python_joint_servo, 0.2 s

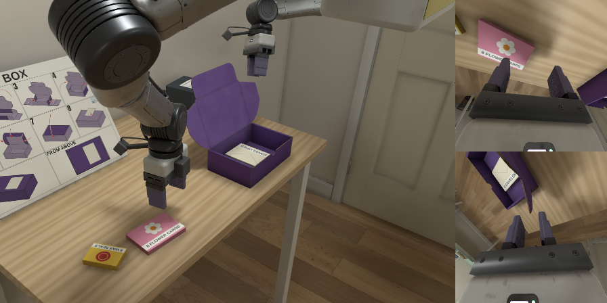R joints 44 43 -73 110 76 -73 -3, 376 -127 1001, -23 36 -90, 84 -39 -37, 28. L joints 46 66 -105 112 44 -50 78, 278 357 877, 0 -1 -100, 21 -98 1, 70. Torso joints 707. Base. Camera -238 873 1408, 50 -71 -51, -80 -60 5
right.servo_j([0.759, 0.752, -1.273, 1.927, 1.330, -1.282, -0.052])
right.gripper.move(0.028)
left.servo_j([0.808, 1.156, -1.838, 1.955, 0.766, -0.873, 1.358])
left.gripper.move(0.070)
torso.move(0.707)
base.move(0.000, 0.000, 0.000)

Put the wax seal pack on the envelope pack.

left.servo_j([0.796, 1.230, -1.826, 1.840, 0.879, -0.752, 1.250])
